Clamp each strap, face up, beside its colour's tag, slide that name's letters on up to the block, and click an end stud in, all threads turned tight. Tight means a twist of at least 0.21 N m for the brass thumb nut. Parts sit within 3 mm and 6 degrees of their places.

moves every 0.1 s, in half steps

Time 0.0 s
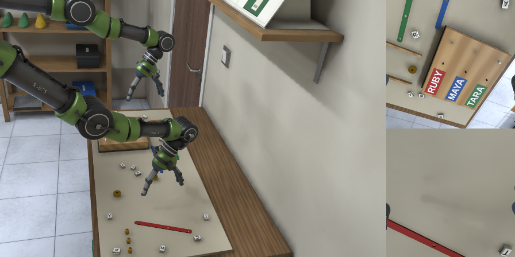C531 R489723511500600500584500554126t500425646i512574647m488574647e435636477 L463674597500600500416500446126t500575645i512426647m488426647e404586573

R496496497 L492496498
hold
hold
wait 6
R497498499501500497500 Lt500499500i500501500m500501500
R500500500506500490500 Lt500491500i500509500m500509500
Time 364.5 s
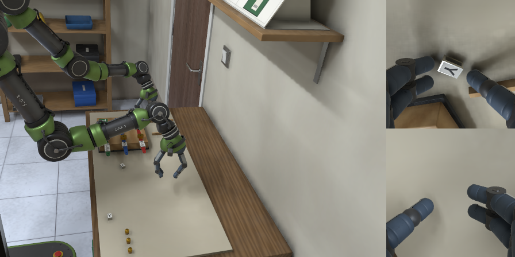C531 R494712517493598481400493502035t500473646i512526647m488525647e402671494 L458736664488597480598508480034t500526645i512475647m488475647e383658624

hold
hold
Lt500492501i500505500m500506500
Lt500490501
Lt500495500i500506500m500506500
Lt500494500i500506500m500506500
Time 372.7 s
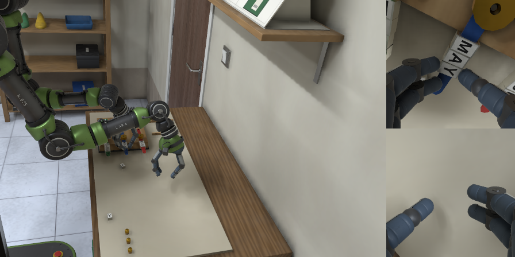C531 R491713520489598483403493524035t500473646i512526647m488525647e403670495 L447726578506597478581508558018t500517646i512480647m488484646e343678586

R451512543499612498500 L498490501t500503500i500496500m500496500
R444514547501624497500 L496472505500498500500t500509500i500492500m500491501
R444512547510624490500 L486450524500490500500i500495500
R444512540526618472500 L473434550500480500500
R445512537541610459500 L456430582499468498500
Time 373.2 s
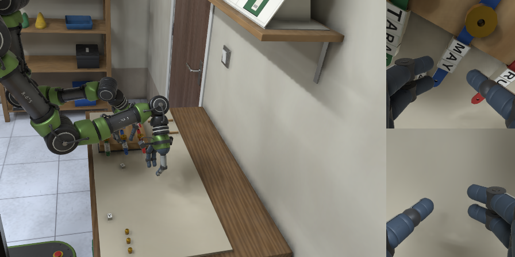C531 R480716530491600504455493589036t500473646i512526647m488525647e404668500 L444718584508597479576508564034t500526646i512474647m488475646e341678586

R443512534553606455500 L442434606499460498500
R443512537561606466500 L434448624500456500500
R443514538565608485500 L431462635500454500500
R445516542566610504500 L431478639500452500500
R446516544565610521500 L430488642500452500500
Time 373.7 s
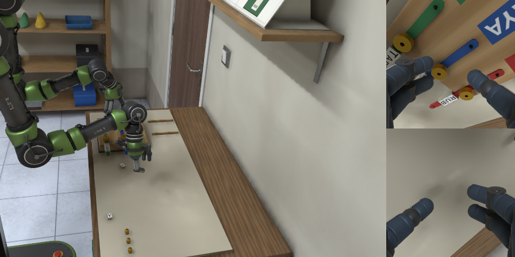C531 R468719539525589539527455585036t500473646i512526647m488526647e387675490 L431709610516597481552508585035t500526646i512474647m488475646e333677585

R443516545561608532500 L432494636500454500500
R443516545559608540500 L435498626501458502500
R443514545551608547500 L444500605501466502500
R444514547540608556500 L459500578503474501500
R448512547525604562500 L475500550503484501500
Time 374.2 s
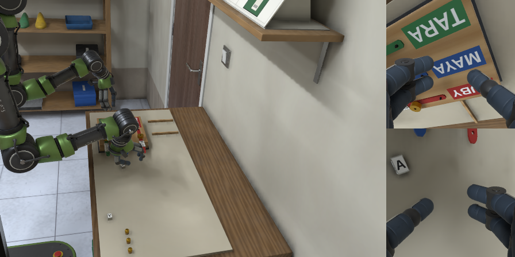C531 R457722550535582546587453518036t500473646i512526647m488526647e378677485 L420709633520597486528508596035t500526646i512474647m488475646e332677582

R453512547508600564500 L487500526
R458510544494596563500
R459508541480594559500 L498500501500498500500
R462508535477584549500
R468506529482570533500
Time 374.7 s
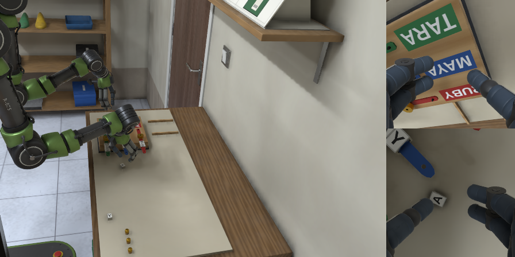C531 R448725558520596519589490456036t500473646i512526647m488526647e382676489 L419709636520597487525508596035t500526646i512474647m488475646e333677582

R476504518491550517500
R485502510497528506500
R492500502
hold
hold
hold
